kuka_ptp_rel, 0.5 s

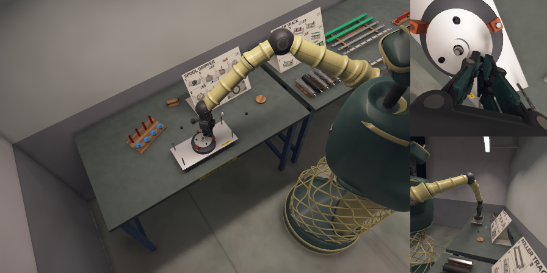R joints 118 -10 35 75 -35 -52 39, 805 176 960, 0 -1 -100, 19 -98 1, 8. Torso joints 707. Base. Camera 266 916 2289, 34 -44 -83, -88 -47 -11

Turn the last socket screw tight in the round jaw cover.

PTP_REL {A1 0.74, A2 -1.21, A3 -1.61, A4 -0.07, A5 2.85, A6 0.69, A7 8.01}
GRIP(0.0)
